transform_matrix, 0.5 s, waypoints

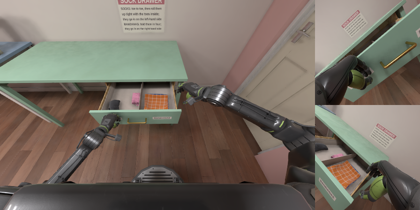R 500 -138 255, 25 21 -94, 89 34 31, 56, tips 15 11 124, 21 83 125, 3 82 125, -13 83 122, -27 86 109. L 431 258 87, 39 -3 -92, -92 8 -39, 6, tips 15 -36 124, 21 -57 125, 4 -57 125, -13 -58 121, -27 -60 109. Base. Head 0 52. Camera 95 0 696, 62 0 -79, 0 -100 0
right matrix: -0.387 0.887 0.252 0.500 0.917 0.340 0.210 -0.138 0.101 0.312 -0.945 0.255; gripper: 0.056; thumb: 0.015 0.011 0.124; index: 0.021 0.083 0.125; middle: 0.003 0.082 0.125; ring: -0.013 0.083 0.122; little: -0.027 0.086 0.109
left matrix: -0.090 -0.918 0.387 0.431 -0.996 0.083 -0.034 0.258 -0.001 -0.389 -0.921 0.087; gripper: 0.006; thumb: 0.015 -0.036 0.124; index: 0.021 -0.057 0.125; middle: 0.004 -0.057 0.125; ring: -0.013 -0.058 0.121; little: -0.027 -0.060 0.109
base: 0.000 0.000 0.000
head: 0.000 0.907

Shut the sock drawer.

right matrix: -0.387 0.887 0.252 0.501 0.916 0.340 0.211 -0.138 0.101 0.312 -0.945 0.255; gripper: 0.057; middle: 0.004 0.082 0.125
left matrix: -0.091 -0.914 0.396 0.479 -0.996 0.083 -0.035 0.259 -0.001 -0.397 -0.918 0.087; gripper: 0.007; thumb: 0.015 -0.037 0.124; middle: 0.003 -0.060 0.125
